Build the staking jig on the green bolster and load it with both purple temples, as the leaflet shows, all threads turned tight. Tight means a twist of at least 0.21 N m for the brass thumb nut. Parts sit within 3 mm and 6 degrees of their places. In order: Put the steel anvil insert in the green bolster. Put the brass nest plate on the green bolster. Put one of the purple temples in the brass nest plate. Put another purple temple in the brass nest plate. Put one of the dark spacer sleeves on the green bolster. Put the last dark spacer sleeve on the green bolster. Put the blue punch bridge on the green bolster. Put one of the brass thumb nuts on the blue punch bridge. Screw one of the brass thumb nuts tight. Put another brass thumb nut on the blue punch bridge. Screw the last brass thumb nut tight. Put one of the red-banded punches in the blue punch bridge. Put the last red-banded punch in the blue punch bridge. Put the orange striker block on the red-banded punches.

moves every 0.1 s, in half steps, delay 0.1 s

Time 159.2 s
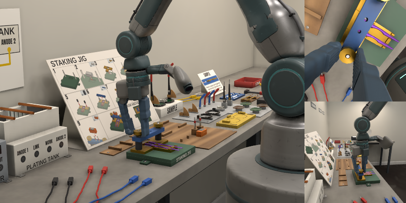C512 R492596594508600497590492457027e536462554

R490498490499626502500
R487498494499624502500
R486498495499624502500
R486498500501626503500
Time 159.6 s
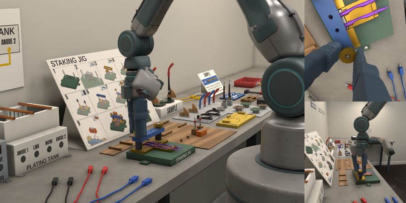C512 R490596592502600492524492403027e536462555

R484498502501626503500
R487498505501624503500
R487498508501622503500
R490498510502622501500
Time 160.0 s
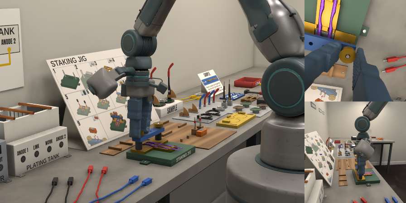C512 R487596592494600493439491421027e537461555

R494498513502622501500
R497498515502622501500
R500498514502622501500
R504498515502620501500
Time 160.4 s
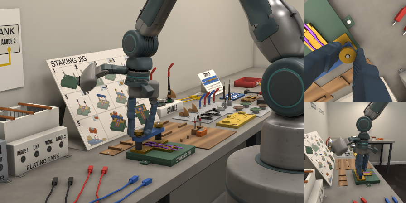C512 R485596595491600500400491497027e538461554

R507498514502618501500
R508498513502616501500
R512498511502616501500
R513498509502618501500
